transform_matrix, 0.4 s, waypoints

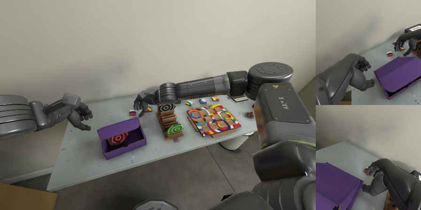R 516 -94 102, 1 42 -91, 99 14 8, 36, tips 15 21 124, 21 73 126, 4 72 125, -12 73 122, -28 75 109. L 432 106 204, 7 -25 -97, -100 4 -8, 36, tips 15 -22 124, 21 -73 126, 4 -72 125, -13 -73 122, -28 -74 109. Base. Camera 92 -30 545, 67 -27 -69, -36 -93 2
right matrix: -0.157 0.987 0.011 0.516 0.896 0.138 0.423 -0.094 0.416 0.077 -0.906 0.102; gripper: 0.036; thumb: 0.015 0.021 0.124; index: 0.021 0.073 0.126; middle: 0.004 0.072 0.125; ring: -0.012 0.073 0.122; little: -0.028 0.075 0.109
left matrix: -0.063 -0.996 0.068 0.432 -0.967 0.044 -0.250 0.106 0.246 -0.082 -0.966 0.204; gripper: 0.036; thumb: 0.015 -0.022 0.124; index: 0.021 -0.073 0.126; middle: 0.004 -0.072 0.125; ring: -0.013 -0.073 0.122; little: -0.028 -0.074 0.109
base: 0.000 0.000 0.000

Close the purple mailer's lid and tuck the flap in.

right matrix: -0.183 0.982 0.038 0.564 0.907 0.154 0.393 -0.057 0.380 0.106 -0.919 0.075; gripper: 0.037; thumb: 0.015 0.022 0.124
left matrix: -0.043 -0.995 0.094 0.437 -0.998 0.039 -0.046 0.021 0.042 -0.096 -0.994 0.216; thumb: 0.015 -0.021 0.124; index: 0.021 -0.072 0.126; ring: -0.012 -0.073 0.121; little: -0.028 -0.075 0.109
